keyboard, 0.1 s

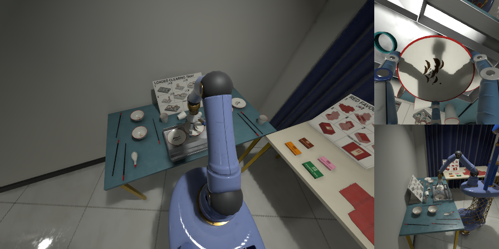R 45 700 540, 3 100 0, -97 3 -23, 139, tips 0 -81 147, 67 37 147, -66 36 148. Base. Camera 1600, 0 78 63, 100 0 0

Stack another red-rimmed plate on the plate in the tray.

> a25 f4 s5 q1 x15
